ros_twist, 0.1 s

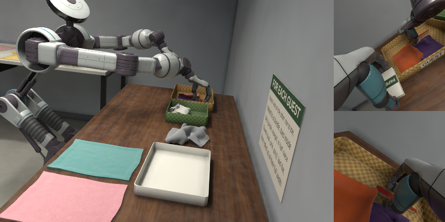R 965 193 829, 12 0 -99, 99 5 12, 28, tips 21 33 153, 30 82 154, 6 81 155. L 720 377 944, 0 -1 -100, -100 0 0, 84, tips 21 -6 153, 30 -111 155, 5 -111 154. Base. Camera 1027 -1728 1402, -13 93 -33, 98 17 9

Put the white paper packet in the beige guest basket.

right_twist: {linear: {x: -0.009, y: 0.005, z: 0.043}, angular: {x: 0.00, y: 0.00, z: 0.00}}
right_gripper: {position: 0.032}
right_thumb: {thumb_x: 0.000, thumb_y: 0.000, thumb_z: 0.000}
right_index: {index_x: 0.000, index_y: 0.000, index_z: 0.000}
right_middle: {middle_x: 0.000, middle_y: 0.000, middle_z: 0.000}
left_twist: {linear: {x: 0.000, y: 0.000, z: 0.000}, angular: {x: 0.00, y: 0.00, z: 0.00}}
left_gripper: {position: 0.070}
left_thumb: {thumb_x: 0.000, thumb_y: 0.000, thumb_z: 0.000}
left_index: {index_x: 0.000, index_y: 0.000, index_z: 0.000}
left_middle: {middle_x: 0.000, middle_y: 0.000, middle_z: 0.000}
cmd_vel: {linear: {x: 0.000, y: 0.000}, angular: {z: 0.00}}
